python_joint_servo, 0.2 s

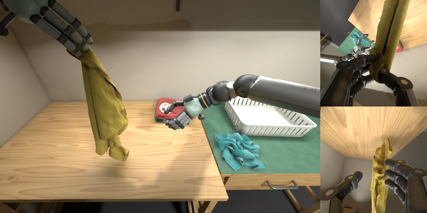R joints 103 44 -105 97 -29 35 -28, 587 -16 242, 1 83 -56, -98 -11 -19, 44, tips 0 -31 145, 23 30 147, 0 30 147, -23 30 147. L joints 158 48 -119 89 -73 58 12, 514 220 540, 25 -56 -79, 73 65 -23, 0, tips 0 4 142, 23 -3 144, 0 -12 147, -23 -3 144. Torso joints 661. Base. Head 2 36. Camera 143 3 623, 81 3 -59, 4 -100 0
right.servo_j([1.793, 0.762, -1.829, 1.686, -0.505, 0.609, -0.490])
right.gripper.move(0.044)
right.move_thumb(0.000, -0.031, 0.145)
right.move_index(0.023, 0.030, 0.147)
right.move_middle(0.000, 0.030, 0.147)
right.move_ring(-0.023, 0.030, 0.147)
left.servo_j([2.758, 0.832, -2.085, 1.547, -1.269, 1.009, 0.208])
left.gripper.move(0.000)
left.move_thumb(0.000, 0.004, 0.142)
left.move_index(0.023, -0.003, 0.144)
left.move_middle(0.000, -0.012, 0.147)
left.move_ring(-0.023, -0.003, 0.144)
torso.move(0.661)
base.move(0.000, 0.000, 0.000)
head.move(0.036, 0.629)

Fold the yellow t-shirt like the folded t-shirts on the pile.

right.servo_j([1.752, 0.751, -1.793, 1.645, -0.480, 0.694, -0.448])
right.gripper.move(0.045)
right.move_thumb(0.000, -0.032, 0.145)
right.move_index(0.023, 0.031, 0.147)
left.servo_j([2.770, 0.816, -2.110, 1.540, -1.260, 1.025, 0.088])
left.move_thumb(0.000, -0.001, 0.140)
left.move_index(0.023, -0.002, 0.144)
left.move_middle(0.000, -0.003, 0.144)
left.move_ring(-0.023, -0.002, 0.144)
head.move(0.037, 0.631)
